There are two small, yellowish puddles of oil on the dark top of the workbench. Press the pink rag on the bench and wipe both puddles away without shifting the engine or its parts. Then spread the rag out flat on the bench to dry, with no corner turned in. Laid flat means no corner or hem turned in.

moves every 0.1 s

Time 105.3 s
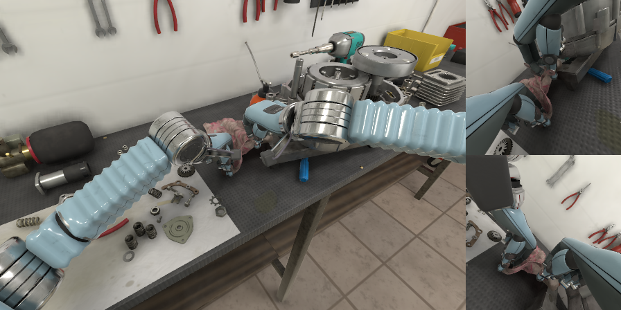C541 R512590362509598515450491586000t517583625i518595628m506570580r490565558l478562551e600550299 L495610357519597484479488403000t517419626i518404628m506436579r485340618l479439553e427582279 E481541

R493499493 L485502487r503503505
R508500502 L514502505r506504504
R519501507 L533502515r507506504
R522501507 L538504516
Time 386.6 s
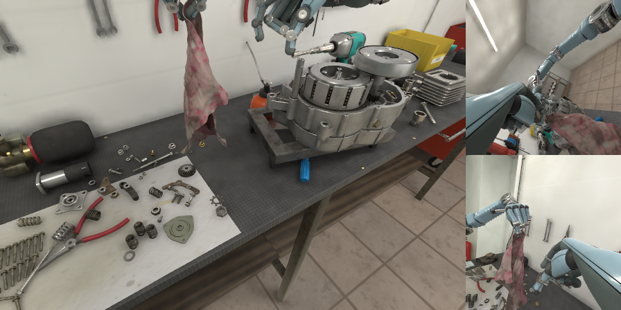C541 R518532363458585468418479553020t517558628i516619628m507570582r490563572l479561563e600516294 L482519353526590536403526505000t515422626i519411627m507428568r490435558l478437551e414530287 E481541

hold
hold
hold
hold
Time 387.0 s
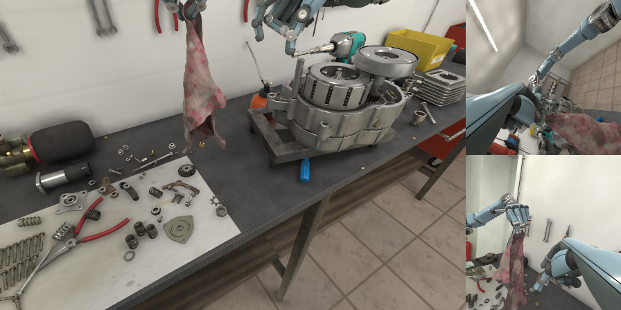C541 R518532363458585468418479553020t517558628i516619628m507570582r490563572l479561563e600516294 L482519353526590536403526505000t515422626i519411627m507428568r490435558l478437551e414530287 E481541

R497502499498500500500t500509499i500491500
R493505498496499500500t499501500i500498500r500500499l501500500
R486509496494498499500t499502500i500497500m500498497r500500497l501500497
R481512495492497499500t499505499i500495500m500499500r500500499l501500500
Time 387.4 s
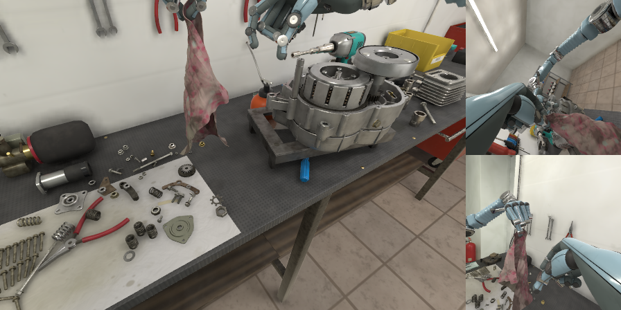C541 R514535362459583461417483553016t517560628i516615628m507570581r490563571l479561561e599516296 L482519353526590536403526505000t515422626i519411627m507428568r490435558l478437551e414530287 E481541

R477514495490497499500t499504499i500495500m500499500e490512516
R476516495489497499500t499504499i500495500e489517518
R478517494490497499500t499505500e490516515
R480516493492498499500t499501500e492512511
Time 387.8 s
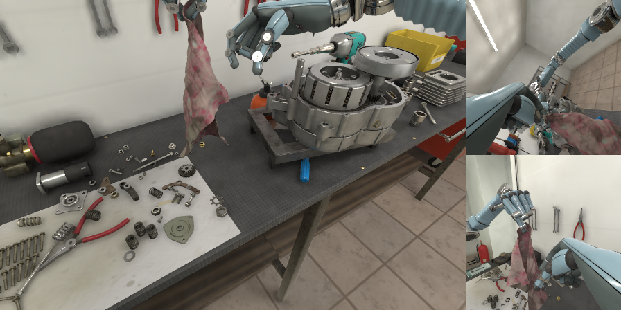C541 R504543359462576447414493551008t517565627i516610628m507570581r490563572l479561562e594522303 L482519353526590536403526505000t515422626i519411627m507428568r490435558l478437551e414530287 E481541

R484514493495499500500t499502500i500497500m500498497r500500497l501500498e495512508
R489513494498499500500t499502499i500498499m500499500r500501500l501500500e499511503
R492513494t499504499i500497499m500499498r500500498l501500499e501509501
R493510495t499503499i500501500m500500501r500500501l500500502e502509500
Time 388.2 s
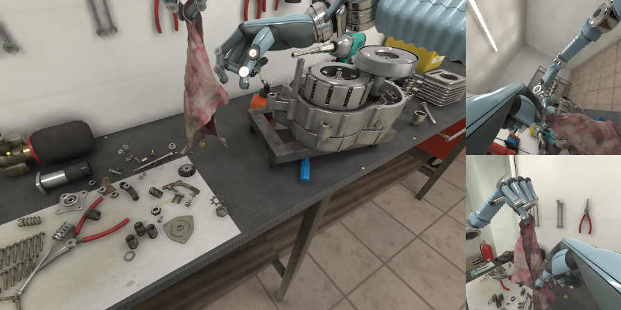C541 R499548356463574444414495550005t517567626i516608627m507570580r491563571l480561561e593527305 L482519353526590536403526505000t515422626i519411627m507428568r490435558l478437551e414530287 E481541

R495507495t499501500i500499500m500499500r500500499l501500500e501508501
R497505497t500502500i500502500m500499501r500500501l501500501e501506500
Ri500501500l501500501
hold
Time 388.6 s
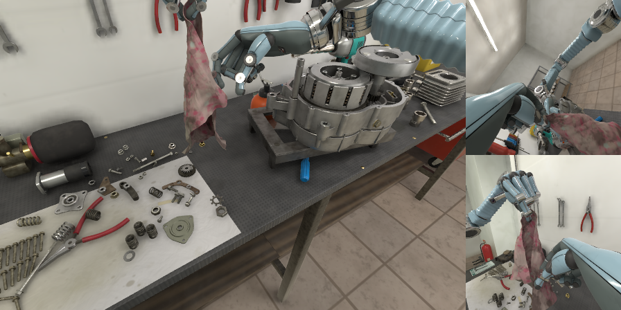C541 R498550355463574444414495550005t517568627i517609627m507569581r491563572l480561562e593529305 L482519353526590536403526505000t515422626i519411627m507428568r490435558l478437551e414530287 E481541

Rm500500501
hold
Rt500501500
hold
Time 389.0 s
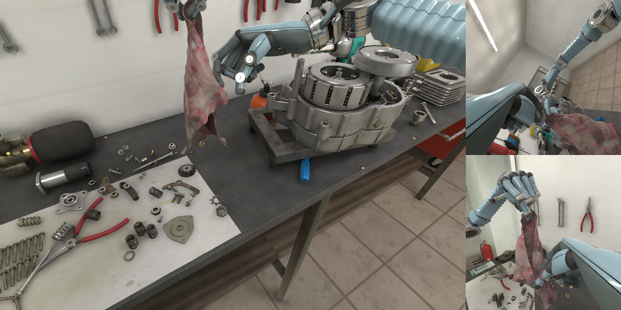C541 R498550355463574444414495550005t517568627i517610627m507570581r491563572l480561563e593529305 L482519353526590536403526505000t515422626i519411627m507428568r490435558l478437551e414530287 E481541

hold
hold
hold
hold
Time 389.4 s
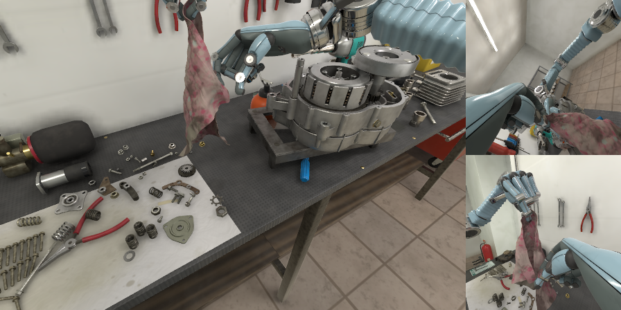C541 R498550355463574444414495550005t517568627i517610627m507570581r491563572l480561563e593529305 L482519353526590536403526505000t515422626i519411627m507428568r490435558l478437551e414530287 E481541

hold
hold
hold
hold
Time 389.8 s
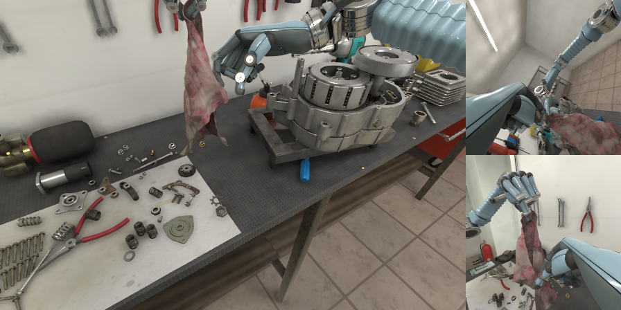C541 R498550355463574444414495550005t517568627i517610627m507570581r491563572l480561563e593529305 L482519353526590536403526505000t515422626i519411627m507428568r490435558l478437551e414530287 E481541

hold
hold
hold
Rt500500499
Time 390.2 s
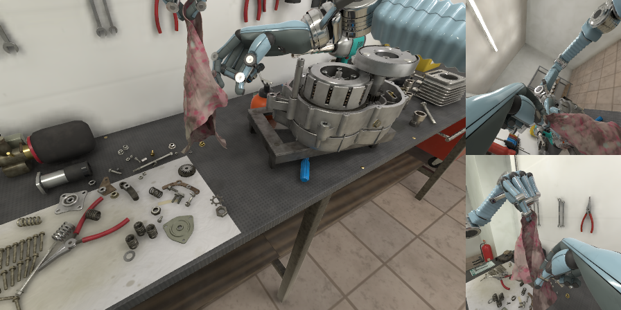C541 R498550355463574444414495550005t517568627i517610627m507570581r491563572l480561563e593529305 L482519353526590536403526505000t515422626i519411627m507428568r490435558l478437551e414530287 E481541

hold
hold
hold
hold
hold
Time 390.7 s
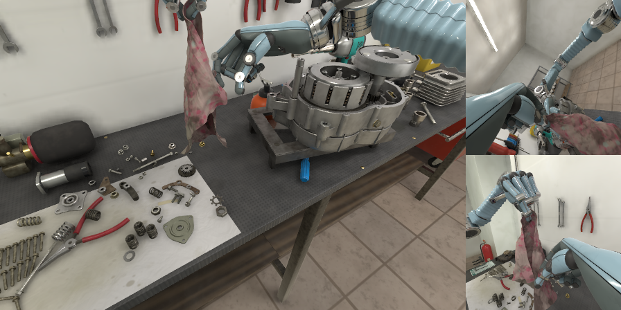C541 R498550355463574444414495550005t518569626i517610627m507570581r491563572l480561563e593529305 L482519353526590536403526505000t515422626i519411627m507428568r490435558l478437551e414530287 E481541

hold
hold
hold
hold
hold
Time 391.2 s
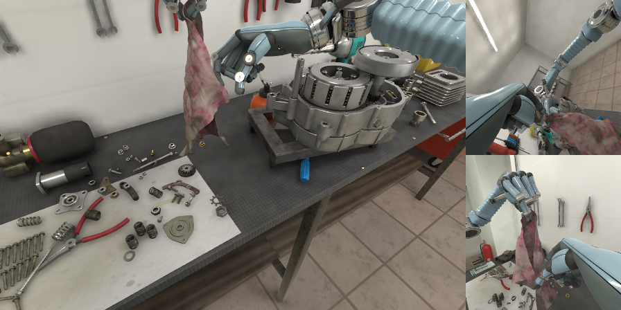C541 R498550355463574444414495550005t518569626i517610627m507570581r491563572l480561563e593529305 L482519353526590536403526505000t515422626i519411627m507428568r490435558l478437551e414530287 E481541

R500500499500499500500
R499501497500497500500
R498502495500496500500
R498502494500495500500t499500500
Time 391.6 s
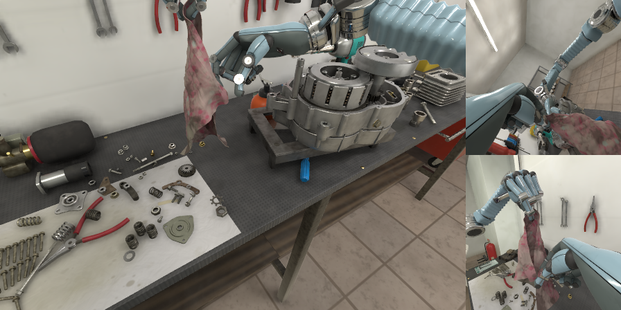C541 R498551354466574442411495546005t518569626i517610627m507570581r491563572l480561563e593530306 L482519353526590536403526505000t515422626i519411627m507428568r490435558l478437551e414530287 E481541

R498502493500495500500e497508504 Le500499500
R498503493500496500500e497509504
R498504494500497500500t499500500
R498503495
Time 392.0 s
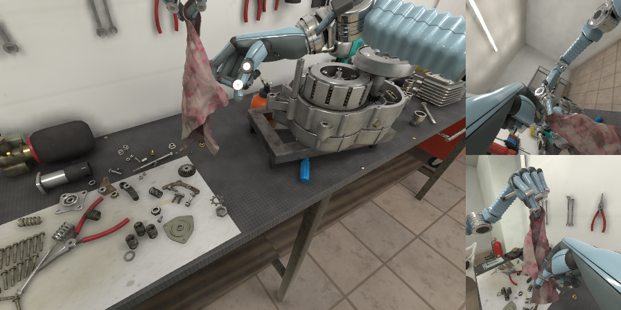C541 R497552351469574441409495541005t517568626i517610627m507570581r491563572l480561563e592533307 L482519353526590536403526505000t515422626i519411627m507428568r490435558l478437551e414530287 E481541

R498501496
R499500497t499501500
hold
hold
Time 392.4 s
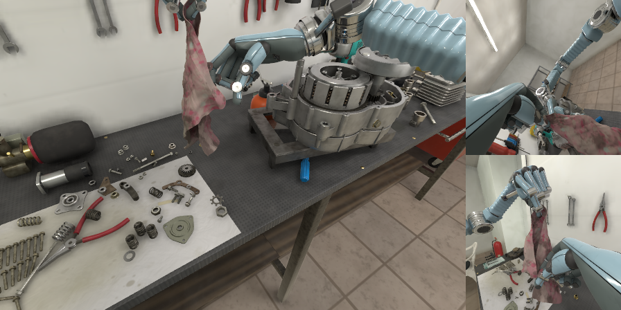C541 R496553350469574441409495541005t517568626i517610627m507570581r491563572l480561563e592533307 L482519353526590536403526505000t515422626i519411627m507428568r490435558l478437551e414530287 E481541

hold
hold
hold
hold
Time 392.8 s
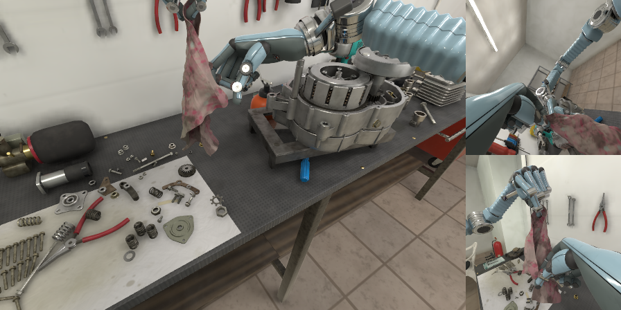C541 R496553350469574441409495541005t517568626i517610627m507570581r491563572l480561563e592533307 L482519353526590536403526505000t515422626i519411627m507428568r490435558l478437551e414530287 E481541

hold
hold
hold
hold
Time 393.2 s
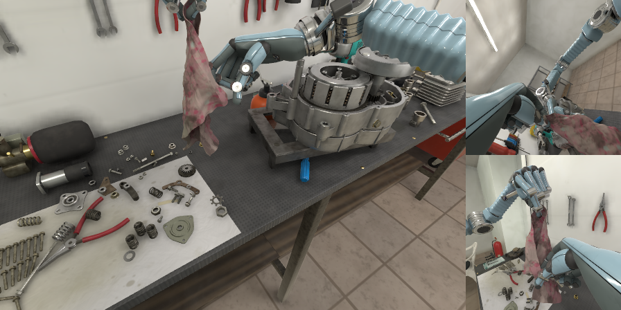C541 R496553350469574441409495541005t517568626i517610627m507570581r491563572l480561563e592533307 L482519353526590536403526505000t515422626i519411627m507428568r490435558l478437551e414530287 E481541

hold
hold
hold
hold
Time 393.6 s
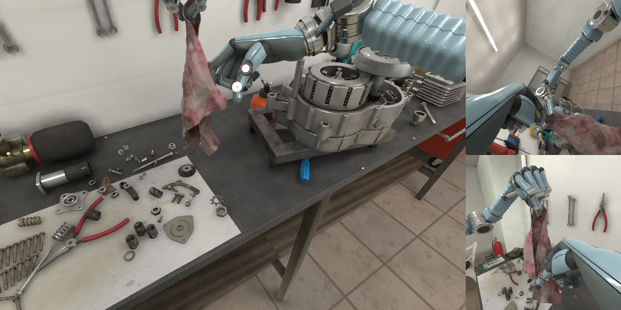C541 R496553350469574441409495541005t517568626i517610627m507570581r491563572l480561563e592533307 L482519353526590536403526505000t515422626i519411627m507428568r490435558l478437551e414530287 E481541

hold
hold
hold
hold
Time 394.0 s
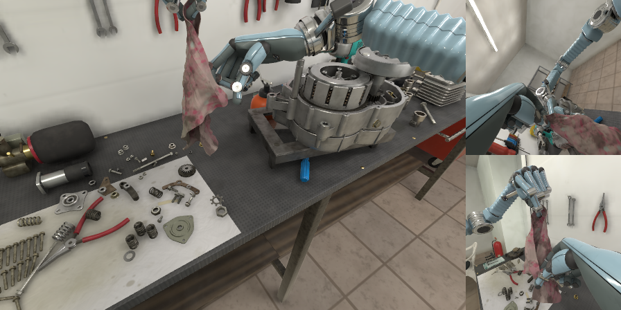C541 R496553350469574441409495541005t517568626i517610627m507570581r491563572l480561563e592533307 L482519353526590536403526505000t515422626i519411627m507428568r490435558l478437551e414530287 E481541

hold
hold
hold
hold
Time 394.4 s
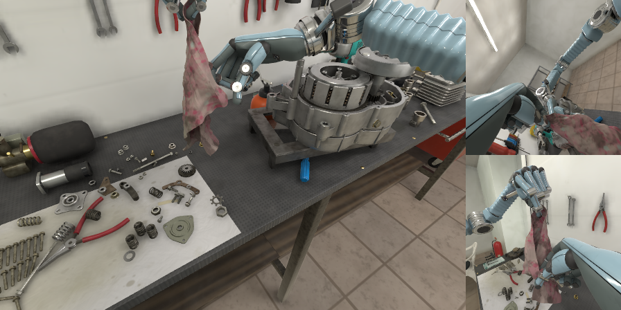C541 R496553350469574441409495541005t517568626i517610627m507570581r491563572l480561563e592533307 L482519353526590536403526505000t515422626i519411627m507428568r490435558l478437551e414530287 E481541

hold
hold
hold
hold
hold
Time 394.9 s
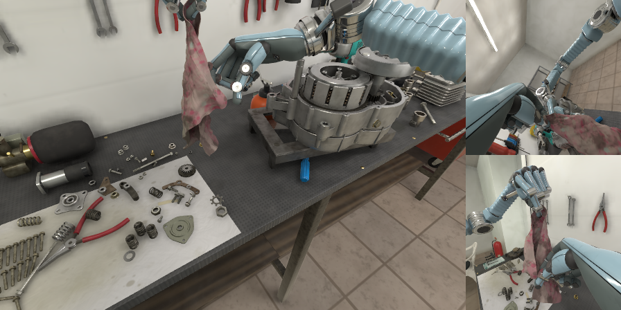C541 R496553350469574441409495541005t517568626i517610627m507570581r491563572l480561563e592533307 L482519353526590536403526505000t515422626i519411627m507428568r490435558l478437551e414530287 E481541

Rt499501502i500495500
R499500499t499503500
Rt499505499
Rt499504499i500495500
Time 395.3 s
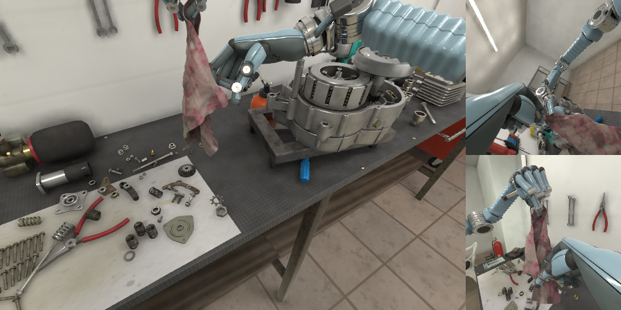C541 R496553350469574441409495541001t517571627i517607627m506569582r491563572l480561563e592533307 L482519353526590536403526505000t515422626i519411627m507428568r490435558l478437551e414530287 E481541

hold
Ri500495500
Ri501495500
Rt498503500i500495500
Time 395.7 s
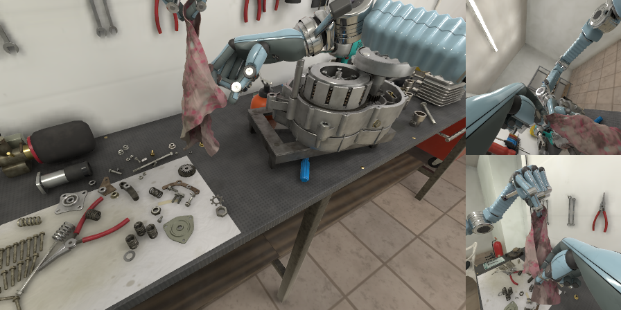C541 R496553350469574441409495541000t518576626i517604628m506568582r491563572l480561563e592533307 L482519353526590536403526505000t515422626i519411627m507428568r490435558l478437551e414530287 E481541

Rt498505499i500495500
Ri500495500
Rt498498500
Rt498496500i500495500
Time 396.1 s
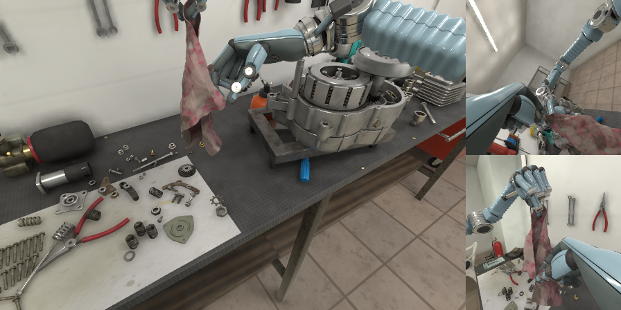C541 R496553350469574441409495541000t518579626i517600628m506569582r491563572l480561563e592533307 L482519353526590536403526505000t515422626i519411627m507428568r490435558l478437551e414530287 E481541

Ri500495500
Rt498499500i500494500
Rt498504500i501494500
Ri501494500
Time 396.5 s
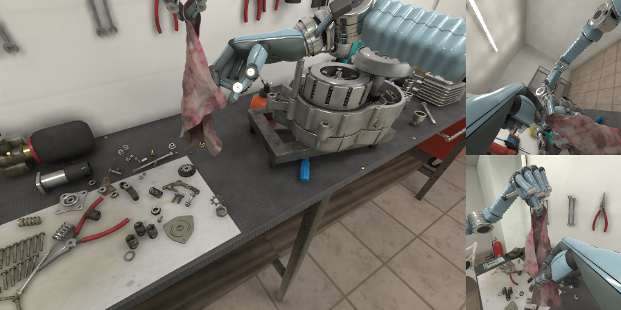C541 R496553350469574441409495541000t518576626i517598628m506568582r491563572l480561563e592533307 L482519353526590536403526505000t515422626i519411627m507428568r490435558l478437551e414530287 E481541

Ri501494499
Rt498501499i500494499
Rt498507498
hold
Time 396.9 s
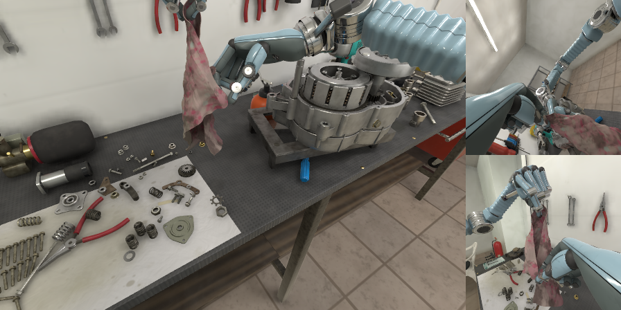C541 R496553350469574441409495541000t518578627i518593628m507570582r491563572l480561563e592533307 L482519353526590536403526505000t515422626i519411627m507428568r490435558l478437551e414530287 E481541

Rt498506499
Rt499505498i501494498m500499499r500500499l500500499
Rt500512496i503486495m501498496r500500497l500500497
Rt500518493i504479491r500499496l501500496
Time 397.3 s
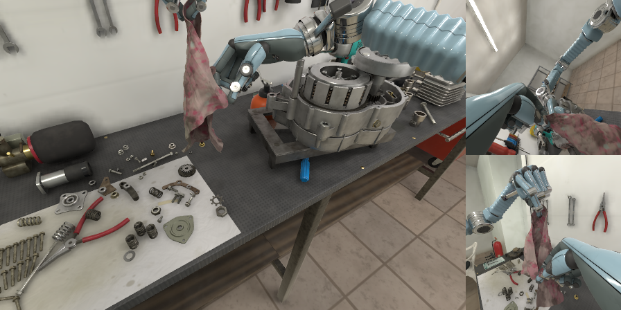C541 R496553350469574441409495541000t518579626i519593628m507570581r491563571l479561562e592533307 L482519353526590536403526505000t515422626i519411627m507428568r490435558l478437551e414530287 E481541

Rt500519492i504478490m500499496r500500496
R499500499t500521491i503476490r500500496l501500496
R499501498i504476490r500500496
R499501498m501499496r499500496l501500497
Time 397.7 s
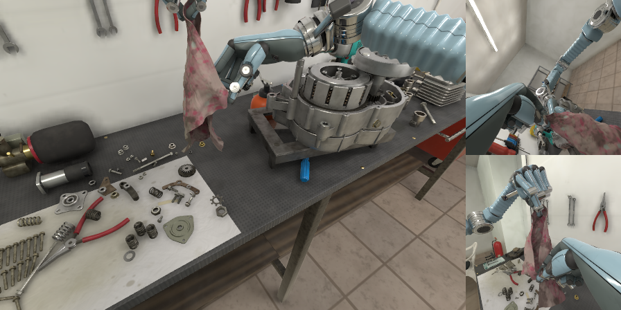C541 R496553350469574441409495541000t517580626i519592628m506570581r491562566l479561557e592533307 L482519353526590536403526505000t515422626i519411627m507428568r490435558l478437551e414530287 E481541

R499501498r499500496l500500497
R498501498r499500496l500500497
R498502498r500500496l500500497
Rr500501497l500501497
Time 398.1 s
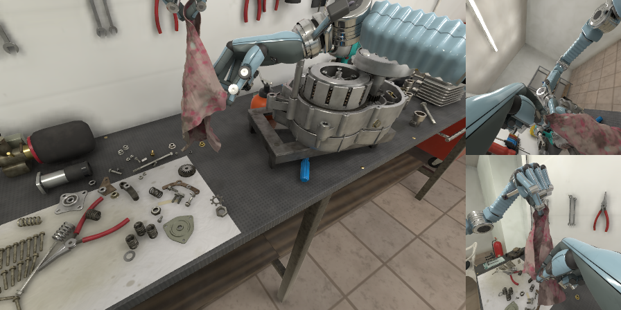C541 R495554349469574441409495541000t517580626i519592628m506570581r491561561l479561553e592533307 L482519353526590536403526505000t515422626i519411627m507428568r490435558l478437551e414530287 E481541

R499501499
R499501499r499502498l500501498
hold
hold
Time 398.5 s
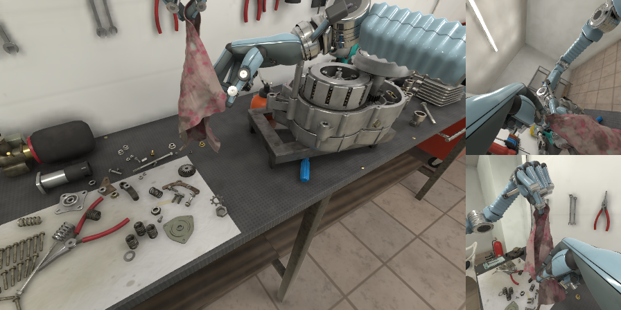C541 R495554349469574441409495541000t517580626i519592628m506570581r490563559l478563551e592534307 L482519353526590536403526505000t515422626i519411627m507428568r490435558l478437551e414530287 E481541

Rr499502499
hold
hold
hold
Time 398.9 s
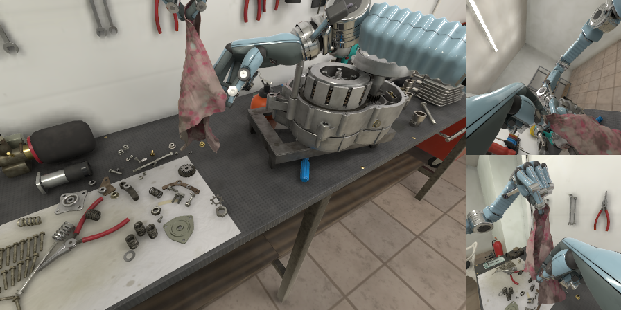C541 R495554349469574441409495541000t517580626i519592628m506570581r490564558l478563551e592534307 L482519353526590536403526505000t515422626i519411627m507428568r490435558l478437551e414530287 E481541

hold
hold
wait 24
R501498499501501500500 L500500499499498499500
R503496500502502500500 L500501499498496499500
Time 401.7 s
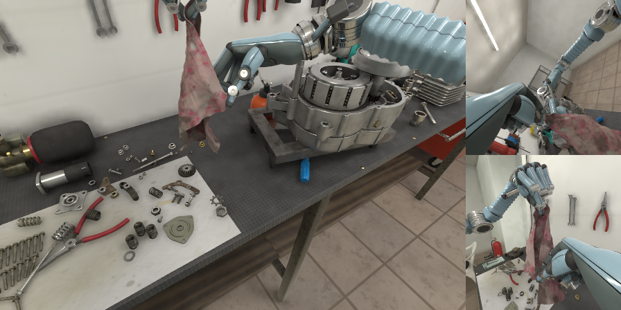C541 R495554349468575442409494542000t517580626i519592628m506570581r490564558l478563551e593533307 L482519353526590535404526503000t515422626i519411627m507428568r490435558l478437551e414530286 E481541

R507493500503503500500 L500501498496493498500
R509491501505504500500 L500502497493490496500
R511490501506505500500 L500502497492488496500
R513489501506506500500 L500502497491487496500e484502489
